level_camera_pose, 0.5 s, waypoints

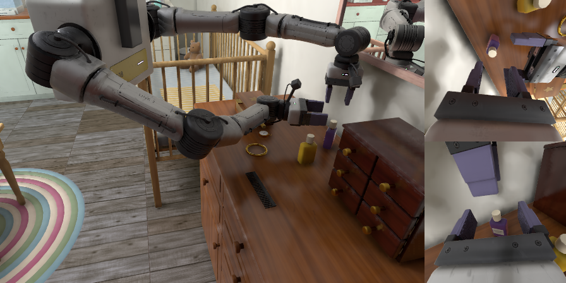R 350 431 842, 98 0 -18, -18 0 -98, 81. L 389 379 839, -1 100 0, -96 -1 28, 46. Base. Camera 557, 0 54 84, 100 0 0
R587608461598500482482500402081 L597595460499600500404499528046 B500500500

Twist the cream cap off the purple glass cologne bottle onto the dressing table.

R596624460597500477477500403081 L599614459500600500404500528046
